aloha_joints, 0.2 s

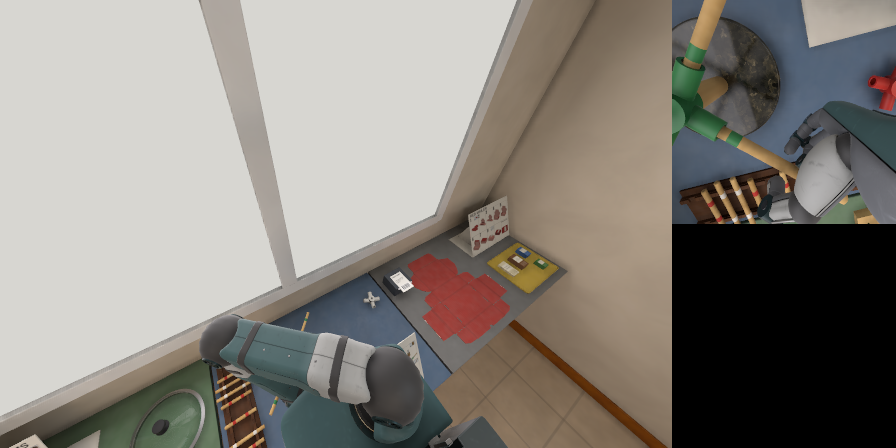R joints -47 88 122 -58 -165, 298 223 143, 72 54 -44, -43 -16 -89, 18, tips 17 23 107, 17 69 107, 7 43 72. Torso joints 967. Base. Camera 13 133 1166, 65 -35 -67, -48 -88 0
[-0.824, 1.543, 2.130, -1.012, -2.879, 0.19, 0.017, 0.023, 0.107, 0.017, 0.069, 0.107, 0.007, 0.043, 0.072, 0.967, 0.000, 0.000, 0.000]

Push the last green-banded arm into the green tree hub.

[-0.824, 1.543, 2.130, -1.011, -2.879, 0.17, 0.017, 0.025, 0.106, 0.018, 0.070, 0.107, 0.007, 0.043, 0.074, 0.967, 0.000, 0.000, 0.000]
